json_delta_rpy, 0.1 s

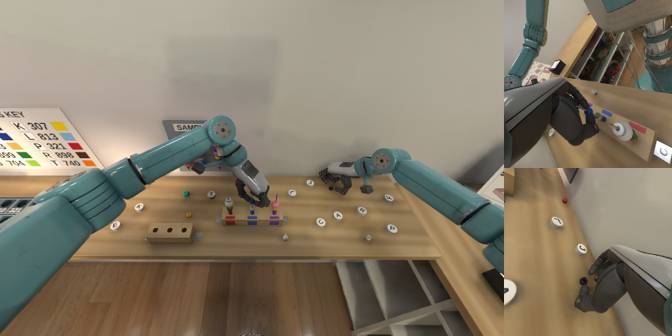R 580 -284 5, 0 -1 -100, 77 64 -1, 15, tips 17 26 106, 17 69 107, 6 43 75. L 457 -3 89, 0 0 -100, 51 86 0, 3, tips 17 -33 106, 18 -58 108, 6 -45 63. Base. Head 0 45. Camera 135 0 549, 71 0 -71, 0 -100 0

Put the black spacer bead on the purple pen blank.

{"right": {"position": {"x": -0.3, "y": 0.1, "z": -3.3}, "thumb": {"thumb_x": 0.0, "thumb_y": -2.9, "thumb_z": 0.2}, "index": {"index_x": 0.0, "index_y": 1.8, "index_z": 1.3}, "middle": {"middle_x": 0.0, "middle_y": 0.9, "middle_z": 1.7}}, "left": {"position": {"x": -0.1, "y": -0.1, "z": -6.4}, "grip": 0.00}}
